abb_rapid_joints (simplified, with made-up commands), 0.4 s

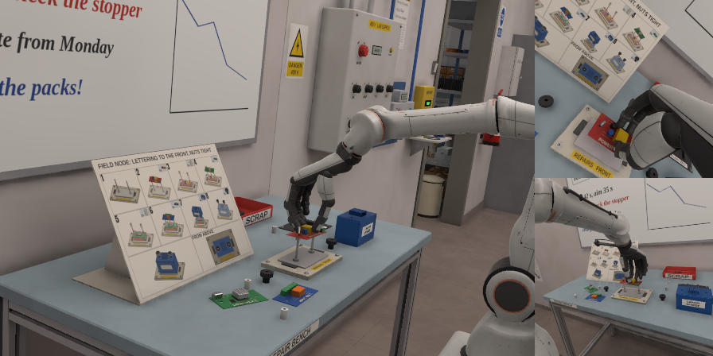R joints -3 -13 116 -15 51 -10, 545 46 101, -5 0 -100, 100 2 -5, 23, tips 21 49 175, 33 94 177, 6 93 175, -18 103 173, -39 106 155. Torso joints 358. Base. Camera -67 1358 513, 48 -85 -21, -85 -51 10
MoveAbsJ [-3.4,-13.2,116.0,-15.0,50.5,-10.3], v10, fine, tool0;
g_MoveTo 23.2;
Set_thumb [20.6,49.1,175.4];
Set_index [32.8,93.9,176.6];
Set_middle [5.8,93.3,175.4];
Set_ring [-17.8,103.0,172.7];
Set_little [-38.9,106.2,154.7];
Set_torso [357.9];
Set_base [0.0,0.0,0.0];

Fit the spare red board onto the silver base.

MoveAbsJ [-3.6,-12.0,120.6,-13.7,43.8,-7.7], v150, fine, tool0;
g_MoveTo 8.6;
Set_thumb [22.1,61.1,172.0];
Set_index [32.4,89.1,175.5];
Set_middle [5.2,87.9,173.1];
Set_ring [-18.1,102.7,172.6];
Set_little [-38.7,105.8,155.0];
